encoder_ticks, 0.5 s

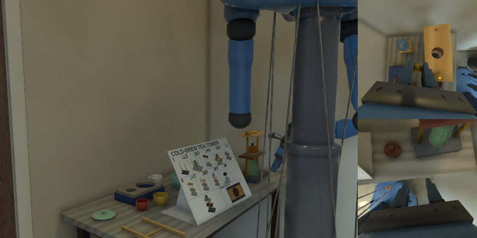R joints -36 -19 102 0 -57 160, 349 -22 114, 36 26 -89, 80 -58 15, 44. L joints -12 6 116 0 -92 142, 543 116 325, 48 -10 -87, -69 -66 -30, 25. Torso joints 838. Base. Camera -1207 469 531, 99 -1 -11, -1 -100 0
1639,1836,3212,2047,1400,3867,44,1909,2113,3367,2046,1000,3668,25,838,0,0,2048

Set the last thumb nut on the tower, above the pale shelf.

1635,1837,3211,2045,1399,3871,44,1911,2112,3369,2048,1000,3666,14,838,5,-4,1981
